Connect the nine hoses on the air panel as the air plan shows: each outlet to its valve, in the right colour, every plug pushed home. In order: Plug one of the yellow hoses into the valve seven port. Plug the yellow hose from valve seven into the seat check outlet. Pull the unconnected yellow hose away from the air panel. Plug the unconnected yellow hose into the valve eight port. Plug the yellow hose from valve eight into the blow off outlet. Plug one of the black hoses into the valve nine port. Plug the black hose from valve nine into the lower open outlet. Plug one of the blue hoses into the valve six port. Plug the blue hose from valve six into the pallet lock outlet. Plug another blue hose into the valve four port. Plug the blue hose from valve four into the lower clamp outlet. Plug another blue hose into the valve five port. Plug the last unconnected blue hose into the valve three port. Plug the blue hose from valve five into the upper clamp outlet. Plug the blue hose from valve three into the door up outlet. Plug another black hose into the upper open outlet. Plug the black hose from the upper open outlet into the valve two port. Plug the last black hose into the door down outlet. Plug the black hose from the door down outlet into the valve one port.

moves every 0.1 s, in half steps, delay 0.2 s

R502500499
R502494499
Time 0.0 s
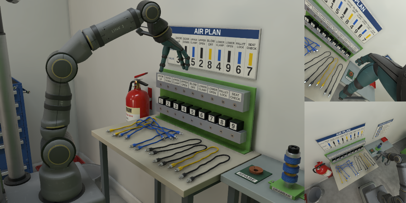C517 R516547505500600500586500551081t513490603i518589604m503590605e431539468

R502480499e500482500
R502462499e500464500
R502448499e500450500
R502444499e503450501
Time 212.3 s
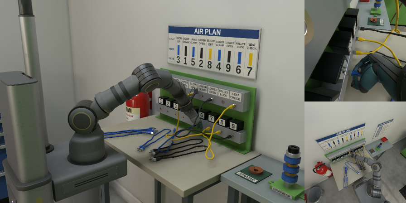C517 R554630585532572562536551422001t507529591i515549594m505537552e493557512

hold
R505496502t506515492i503484490
R497498499500500500500t500499500i500499500
Ri500501500
R497500499t500498500i499502500
Rt500497500i500502499
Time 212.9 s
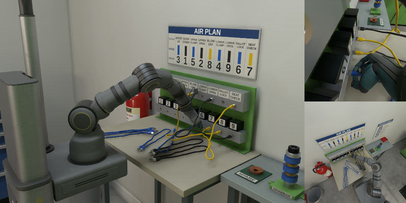C517 R554630585532572562536551422001t507529591i515549594m505537552e493557511

R497500499t500497500i500503500
R493496494t503493500i499508499m500499504
R486488488t505494500i499509498m500500505
R479472481t505496500i499505498m500500505
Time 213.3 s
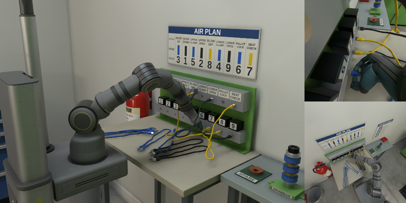C517 R553630585532572562536551422006t507526591i515551594m505537552e493556511

R470452476t504499500i500501499m500500505
R467422473i500499500m500500505
R467396473i500499500
R469376474m500500502
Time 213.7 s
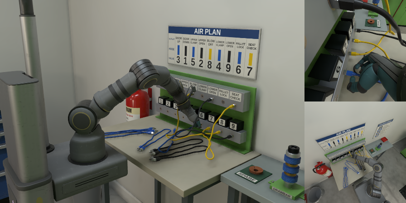C517 R550626582532572562536551422014t512521591i514559592m505537558e490552508

R468366475
R468362475
R467368473
R456402467
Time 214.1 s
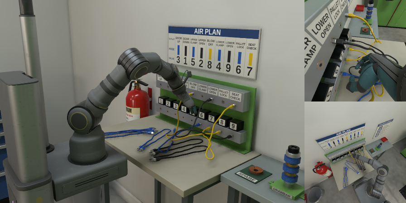C517 R544605577532572562536551422014t514521591i514558592m505537562e480541501

R441442458498496501500e432464461
R417474452486488497500e425468456
R402490452472478490500e429476456
R401508472457470481500
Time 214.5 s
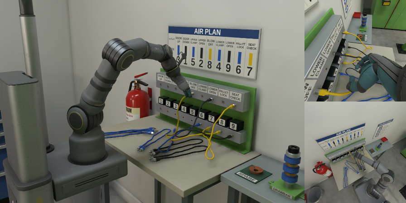C517 R536586571532572562537551422014t514521591i514558592m505537562e468533495

R416526496448464474500
R437546526450458469500
R458562546459452469500
R479576559472446475500e452484577
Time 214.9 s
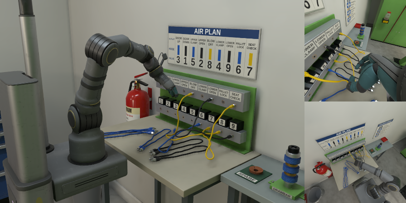C517 R519587565531581550554528421014t514521591i514558592m505537562e457529491

R493584566483442481500e422486598
R506580565494444490500e389498623
R514570559500448496500e394516629
R525576559502452499500e433534630
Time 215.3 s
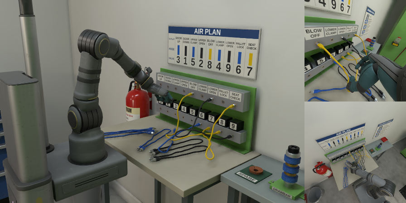C517 R513601574531585542579501439014t514521591i514558592m505537562e447526506

R536588565503452501500
R541600567503456503500
R544604564502468504500
R542596554501480502500
